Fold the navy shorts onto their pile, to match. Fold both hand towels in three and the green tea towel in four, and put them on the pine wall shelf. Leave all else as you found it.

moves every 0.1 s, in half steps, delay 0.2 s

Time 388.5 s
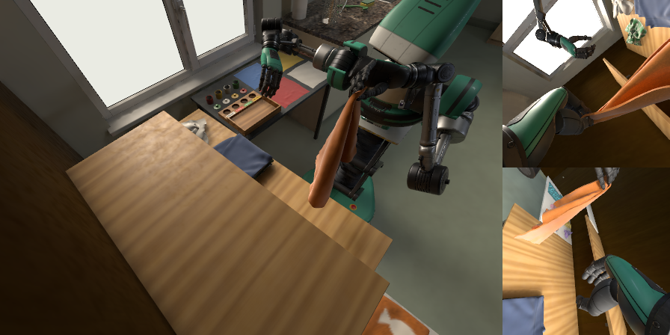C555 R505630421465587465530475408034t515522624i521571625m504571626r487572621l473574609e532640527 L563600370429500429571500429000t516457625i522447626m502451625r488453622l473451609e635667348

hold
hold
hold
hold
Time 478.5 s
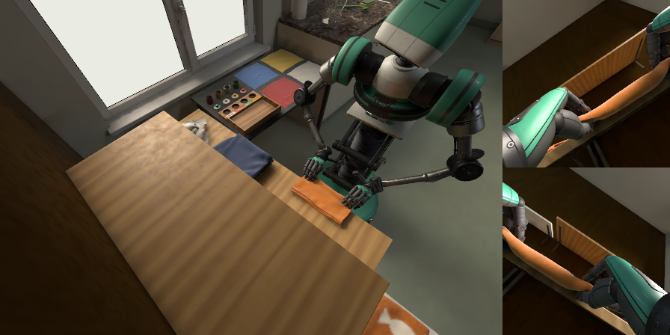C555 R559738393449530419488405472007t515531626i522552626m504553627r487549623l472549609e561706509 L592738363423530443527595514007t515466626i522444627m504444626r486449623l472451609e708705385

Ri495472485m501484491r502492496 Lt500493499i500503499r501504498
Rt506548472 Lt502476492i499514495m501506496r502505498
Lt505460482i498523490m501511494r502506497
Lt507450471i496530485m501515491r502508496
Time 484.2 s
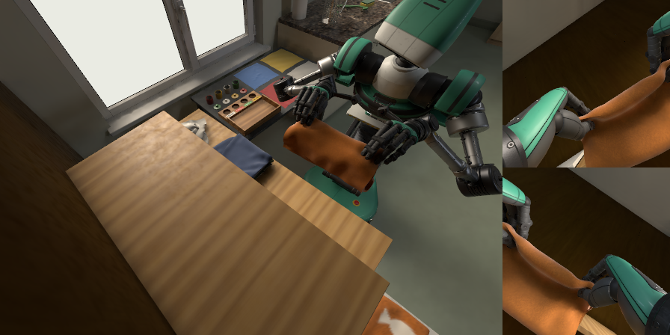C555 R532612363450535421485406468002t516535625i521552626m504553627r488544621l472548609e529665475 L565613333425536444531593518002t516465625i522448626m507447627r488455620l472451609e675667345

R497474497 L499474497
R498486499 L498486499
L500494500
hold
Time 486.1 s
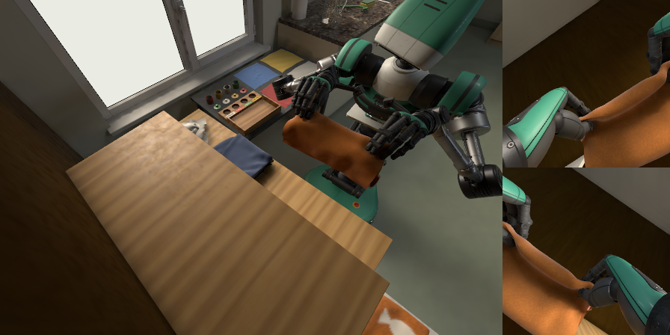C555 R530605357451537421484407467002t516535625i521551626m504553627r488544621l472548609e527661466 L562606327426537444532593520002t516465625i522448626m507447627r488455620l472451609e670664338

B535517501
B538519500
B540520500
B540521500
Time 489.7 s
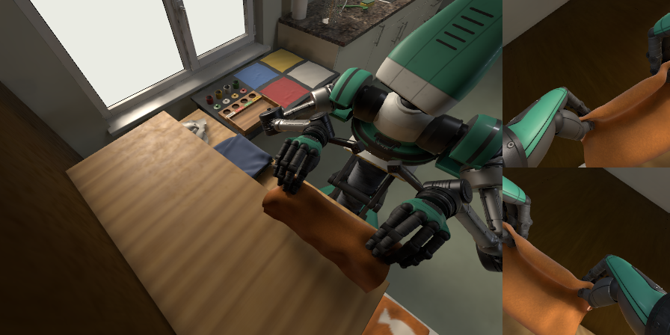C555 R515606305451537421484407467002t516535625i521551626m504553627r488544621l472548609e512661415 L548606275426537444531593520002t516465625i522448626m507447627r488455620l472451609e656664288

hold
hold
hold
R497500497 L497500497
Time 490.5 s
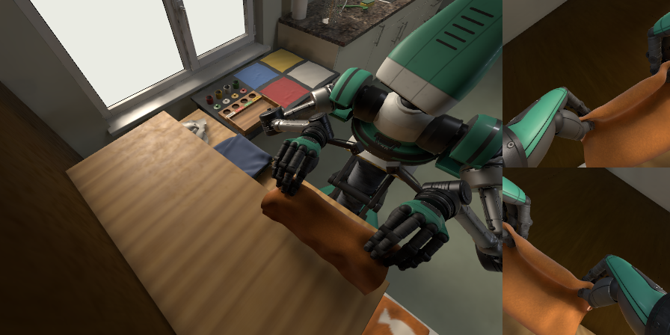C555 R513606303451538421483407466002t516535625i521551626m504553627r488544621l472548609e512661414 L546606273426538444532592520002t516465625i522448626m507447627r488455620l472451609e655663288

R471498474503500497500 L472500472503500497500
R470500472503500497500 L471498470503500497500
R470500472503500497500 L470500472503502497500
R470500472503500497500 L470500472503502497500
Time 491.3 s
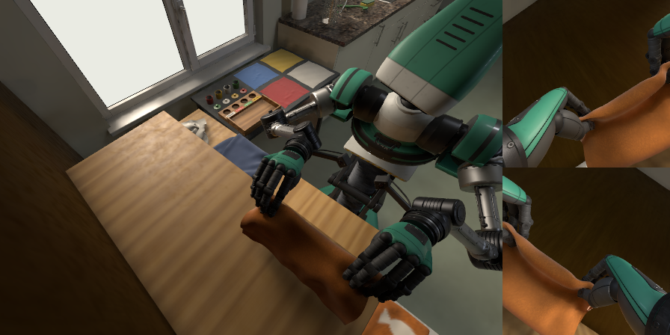C555 R502606292453543423479410462002t516535625i521551626m504553627r488544620l472548609e514658407 L535606262428544447537590524002t516465625i522448626m507447626r488455620l472451609e646660288

R471502470503500497500 L471500470503500497500
R471502470503500497500 L471500470
R470502467501500496500 L471500468503500499500e480480501
R468500465501500496500 L468502467503500499500
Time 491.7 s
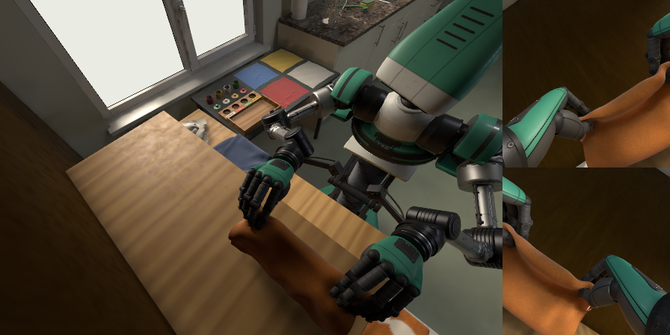C555 R496607286454546424477411460002t516535625i521551626m504553627r488544620l472548609e515655403 L529607256428546448538589526002t516465625i522448626m507447626r488455620l472451609e641657289

R465502461 L465500461503500499500
R463498463503502499500 L463498461503500499500
R463502463 L463502461
R465500461501500498500 L465502463501500498500
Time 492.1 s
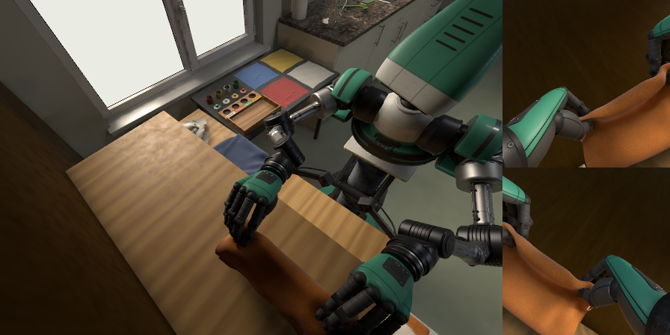C555 R489607278455548425476412458002t516535625i521551626m504553627r488544620l472548609e517652397 L522607248429548449540588528002t516465625i522448626m507447626r488455620l472451609e636652290

R465504461501500498500 L467502464501500498500
R468502465501500498500 L468502467503500499500
R471504470503500499500 L471504470503500499500
R476504474503500499500 L475506476503500497500
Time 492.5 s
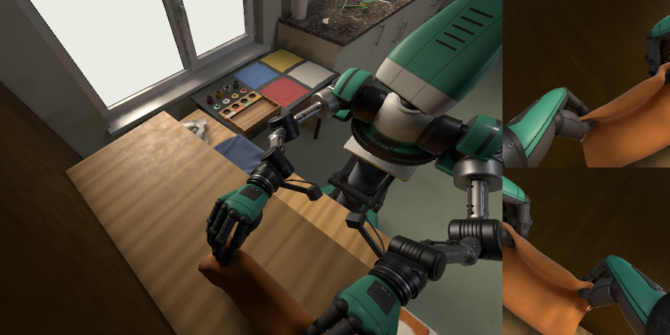C555 R482608271455550426474413457002t516535625i521551626m504553627r488544620l472548609e521647391 L515608240429550450541587529002t516465625i522448626m507447626r488455620l472451609e629647293

R482506480501500496500 L482506480
R490508488 L490508488
R494514493501500498500e501494496 L496514494
R500524500 L501524498501498498500
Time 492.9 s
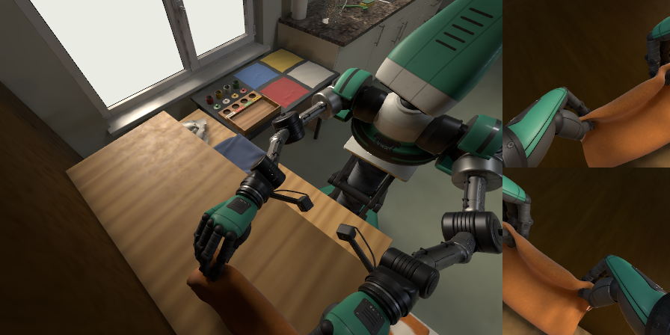C555 R478610266456552426473414456002t516535625i521551626m504553627r488544620l472548609e524643387 L511610236430552451542586530002t516465625i522448626m507447626r488455620l472451609e625643296

R504530508 L505530504
R515530518 L515530516
R524522528 L524522526
R530516533 L529516530
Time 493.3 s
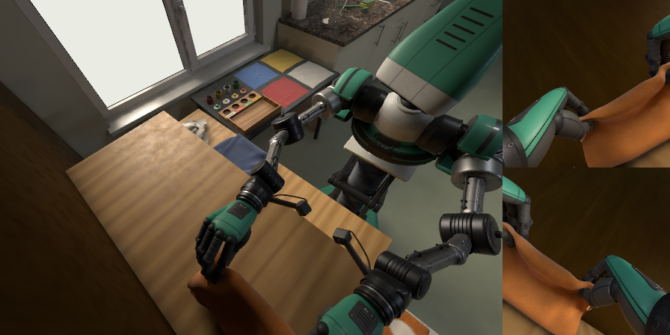C555 R479615267456552427473415456002t516535625i521551626m504553627r488544620l472548609e522648389 L512615237431552450543585530002t516465625i522448626m507447626r488455620l472451609e627648295

R530514533 L529514530e535528485
R529514530 L529514530
R526514529 L527514529
R524510526502500501500 L524512526
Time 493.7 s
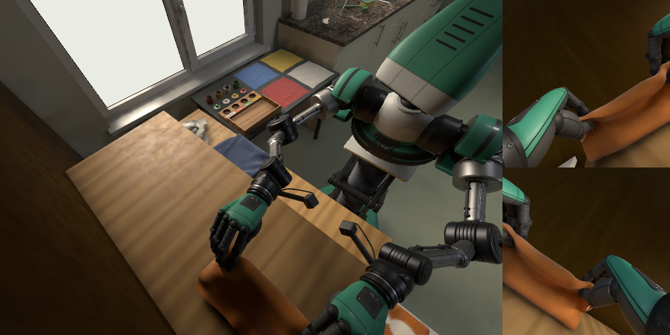C555 R485619274456552426473414456002t516535625i521551626m504553627r488544620l472548609e519655395 L517619243431552450542585530002t516465625i522448626m507447626r488455620l472451609e633655292

R523508524 L521506523
R518506520 L516504519
R512502513 L512504513
R506500507 L506502507
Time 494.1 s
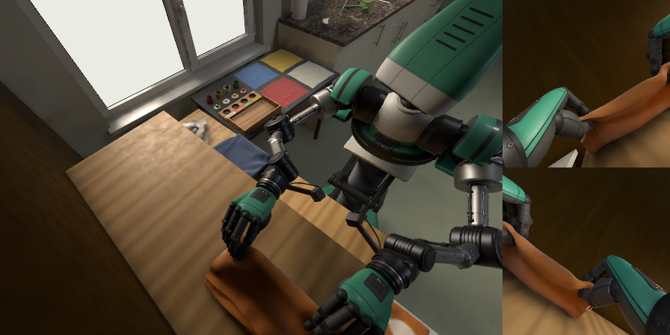C555 R489621278456552427473415456002t516535625i521551626m504553627r488544620l472548609e517659400 L522621248431552450542585530002t516465625i522448626m507447626r488455620l472451609e638659291

R501500503
hold
hold
R505500504 L505500504
R508504507 L508502507
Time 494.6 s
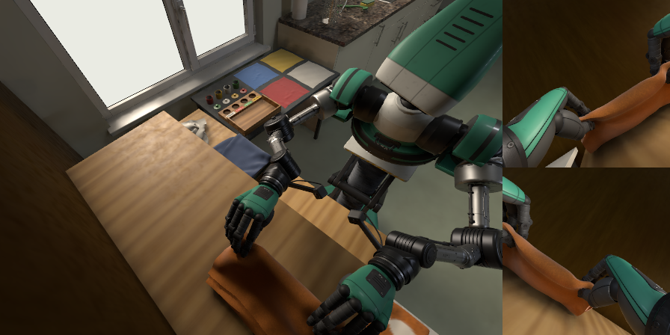C555 R490621279456552427473415455002t516535625i521551626m504553627r488544620l472548609e517659400 L522621249431552450542585530002t516465625i522448626m507447626r488455620l472451609e639660290

R512506513e495502513 L513506511503500499500
R515508516501500498500 L515508516
R518510520503500497500 L518510520503500499500
R520514520 L521514523503500499500
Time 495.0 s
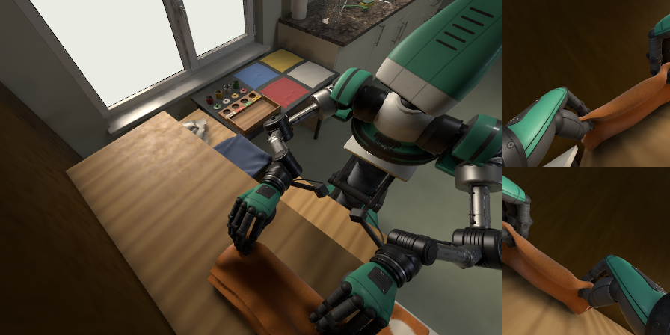C555 R492622281456552427473415455002t516535625i521551626m504553627r488544620l472548609e516660403 L525622251431553451543585531002t516465625i522448626m507447626r488455620l472451609e641661290

R522514521 L522516521503500497500m498515492
R521514523503500499500 L521514523
R521514523503500497500 L521514523503500497500
R521514523504500495500 L521514523503500497500
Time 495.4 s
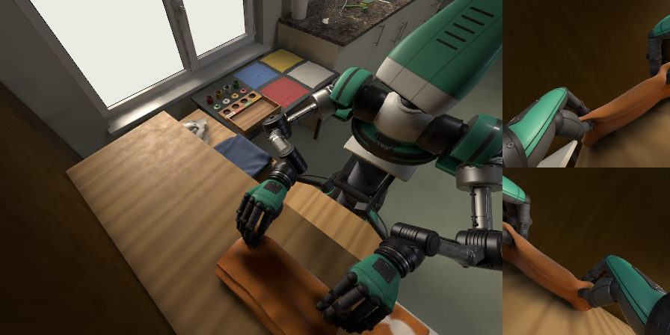C555 R496625286457554428472416454002t516535625i521551626m504553627r488544620l472548609e516663406 L529625255432555451544584533002t516465625i522448626m504447626r488456620l472451609e645664290

R521516523504500495500 L521516523504502495500
R521516523506500496500 L522516521504500495500
R521514523506500496500 L519514522506500496500e521502495
R521514523 L519514522506500496500
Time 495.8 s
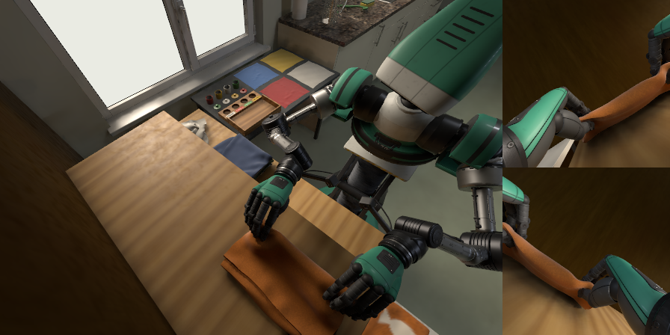C555 R500629290459557429469418452002t516535625i521551626m504553627r488544620l472548609e515665410 L533629260433557453546582534002t515465625i521448626m504447626r488456620l472451609e649667289

R518514520506500496500 L518510520504500495500
R517508517506500496500e495496513 L516510519504500495500
R514504514e496492511 L514506514504500495500
R509504510503500497500e497496507 L509504510
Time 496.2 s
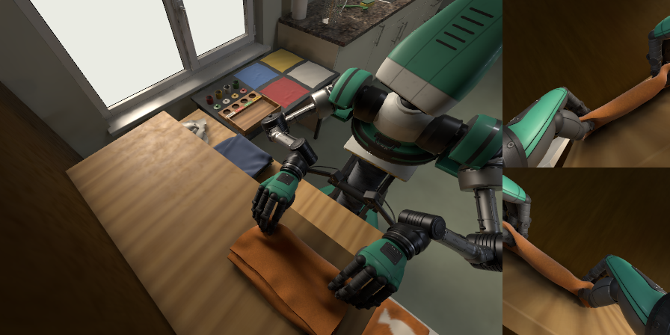C555 R504631294460561431467421449002t516535625i521551626m504553626r488544620l472548609e514666412 L537631264435560455548580537002t515465625i521448626m504448626r488456620l472451609e652667289

R506504507 L504502506
hold
R500500500
hold
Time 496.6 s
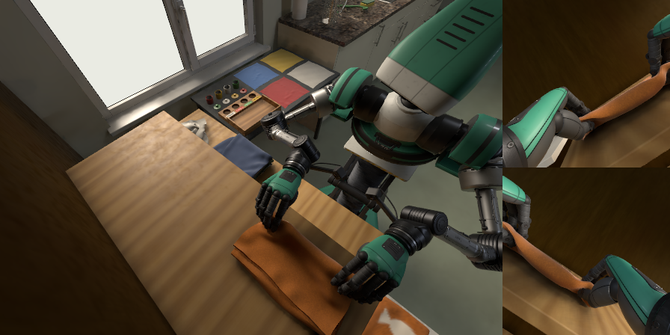C555 R505632296461562432466422448002t516535625i521551626m504553626r488544620l472548609e514666414 L538632266435562455549579538002t515465625i521448626m504448626r488456620l472451609e653667289

hold
Rt506546474r501498499l500501500 Lt506454473
Rt504535483i498482491m500492494r500504500l499505501 Lt504465483i498518491m501507495r500496501l499495501
Rt501511495i499502498m500506498r499516502l499514501 Lt501489495i499499498m500494498r499485502l499487501
Rt500493499i500515500m500515499r499521503l500520500 Lt500508499i500486500m500487499r499476503l500480501
Rt500489500i500515499m501514499r500517501l501517500 Lt500512500i500485499m500486500r500480501l501483499
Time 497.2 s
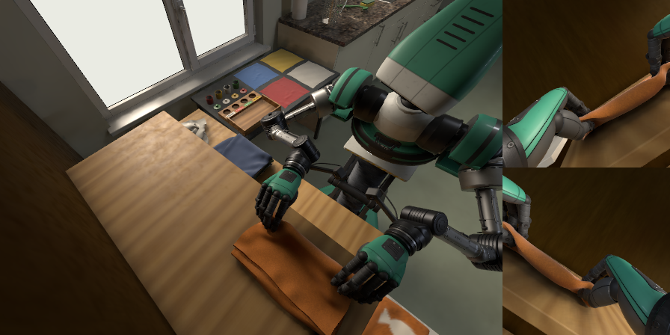C555 R505632296461562432466422448003t515535625i521552626m503554626r488546620l471551610e514666413 L538632265435562455549579538003t515465625i521447626m504446626r488454620l471449610e653667289

Rt500487501i500515499m501512500r501511499l501509499 Lt500514500i500486498m501487500r501487500
Rt500492500i500507499m500504500r500507499l501504499 Lt500508500i500493499m500494500r500496499l501496499
Rt500498500i500501500r500504500 Lt500501500i500499500m500499500
Rt500501500m500498500
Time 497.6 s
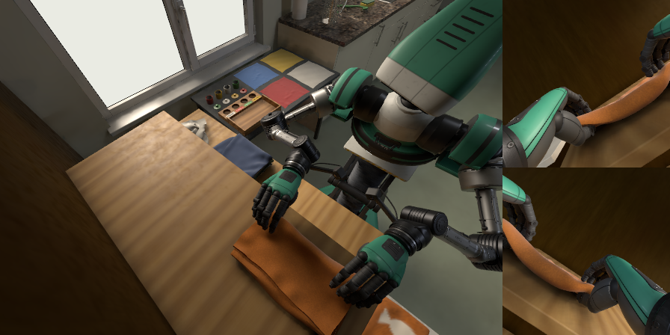C555 R505632296461562432466422448031t515524624i521570625m504570625r488567621l472570609e514666413 L538632265435562456549578538032t515476624i521430624m504430625r488431622l472430609e653667289

Lm500502500
hold
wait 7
R502498505 L505500504502500501500
R507498509501500498500 L510500508503500499500
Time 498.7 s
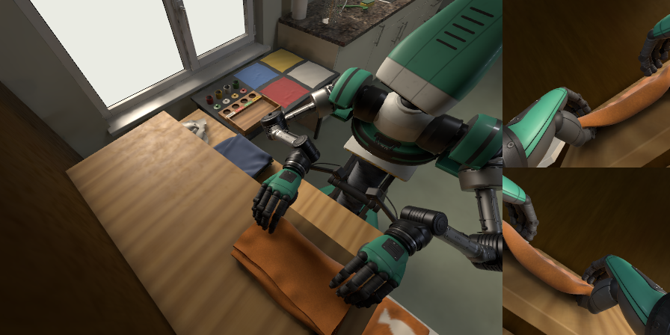C555 R505632296461562432466422448029t515525625i521568625m504568625r488569621l472571609e514666413 L538632266435562456549578538029t515475624i521431625m504432625r487431622l472429609e653667289

R513500516503500497500 L514500514503500497500
R518500520505500498500 L519498518504500495500
R521498523505500498500 L521498523504500495500
R524496526503500497500 L524498526506500496500
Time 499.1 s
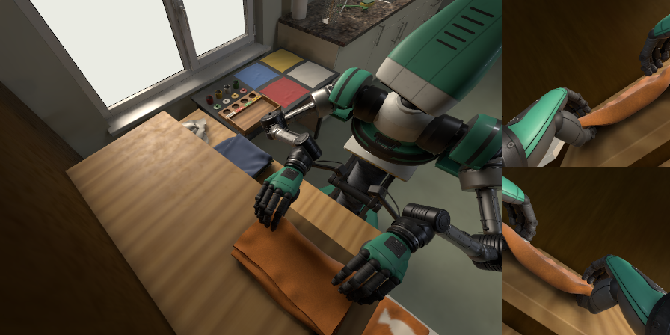C555 R508632298462564433465423447029t515525625i521568625m504568625r488569621l472571609e513665415 L541632268436564457550577540029t515475624i521431625m504432625r487431622l472429609e655667289

R526494527504500495500 L524496526506500496500
R526494527507500494500 L524494526506500496500
R524490526508500495500 L524488528507500494500
R524484526509500493500 L524484528507500492500
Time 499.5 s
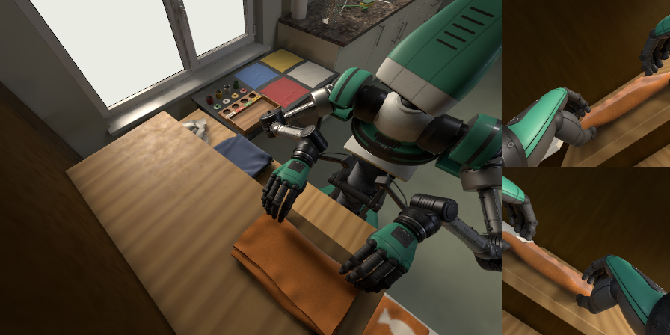C555 R513632304464567435462426444029t515525625i521568625m504568625r488569621l472571609e513665416 L546632273438567459552574542029t515475624i521431625m504432625r487431622l472429609e657666288

R521480525509500493500 L522480525507500492500
R518476520509500493500 L520476520508500490500
R513474516511500489500e496470488 L514474514511500489500
R508472512513500488500 L512470509513500488500
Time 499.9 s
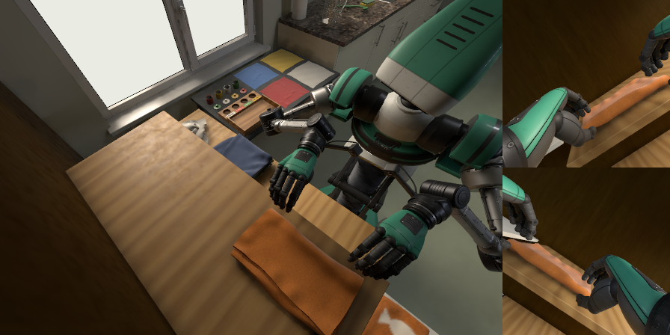C555 R517628309467572439459431440029t515525625i521568625m504568625r488569621l473571609e512662415 L550629278442573463556569546028t515475624i521431625m504432625r487431622l472429609e656663287

R505468510516500487500 L509468505516502487500
R503466510516500487500 L509466504516502487500
R500462511516500487500 L510462502514500486500
R498460510514500486500 L511460500514500486500
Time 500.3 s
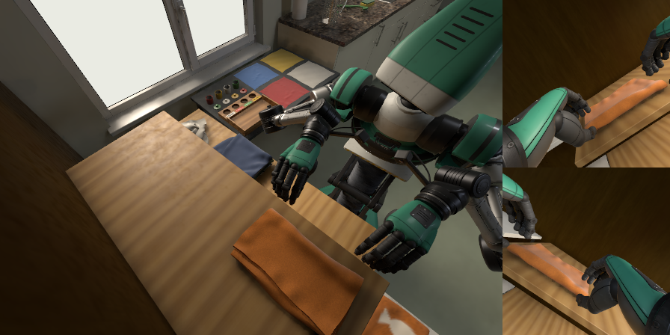C555 R519622311474581447453442434029t515525625i521568625m504568625r488569621l472571609e512654411 L552623280449581471562558552028t515475624i521431625m504432625r487431622l472429609e652656287

R496460509513500488500 L508460501514500486500e478452500
R497466507511500489500 L507464498512500490500
R497472503509500493500 L505472498507500492500
R497480501507500494500 L503480497507500494500
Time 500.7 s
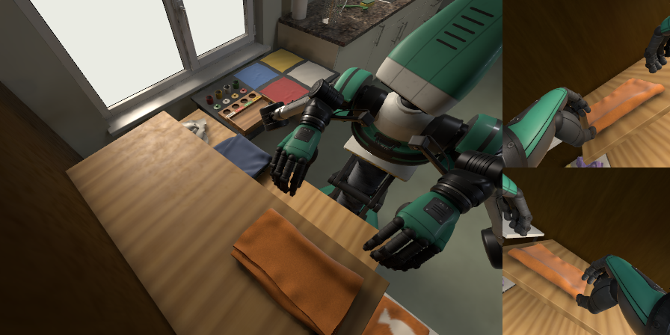C555 R518615313482587455448452429029t515525625i521568625m504568625r488569621l472571609e513647406 L554615280456587479567547558028t515475624i521431625m504432625r487431622l472429609e647647287

R497488501
L500494500
hold
hold
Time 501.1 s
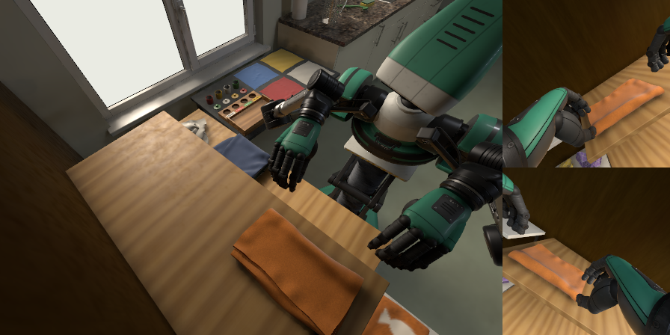C555 R518613314484589458447456428029t515525625i521568625m504568625r488569621l472571609e514644405 L555613280459589482568544559028t515475624i521431625m504432625r487431622l472429609e645644287

R500498513502504501500t500497500i500503500m500503500r500503500l500503500 L509502505498504499500t500503500i500497500m500496500r500496500l500496500
R498500529504508501500t500492500i500508500m500509500r500509500l500508500 L517504513496506499500t500507500i500494500m500493500r500493500l500493500
R498502551506514502500t500488500i500511500m500512500r500512500l501509500 L528508521495510496500t500506500i500494500
R497504565507518503500t500491500i500509500m500509500l500507500 L536510529495514496500
R494506579509524504500l500505500e487486540 L543514533493520495500
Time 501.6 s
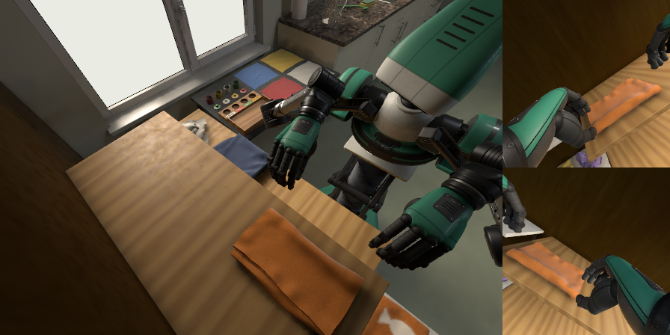C555 R518613317482590459445457429038t515521625i521573625m504574625r488574622l472576609e513644407 L557613281459589481570544556037t515479624i521427625m504427625r487426622l472424609e647646286

R491510586512526502500e484470560 L546518536492522493500
R489514588512528502500e485460574 L544520536492522493500
R485518586512528502500e488464577 L541522534494522493500
R484520582511528500500e493468576 L535524532495524496500
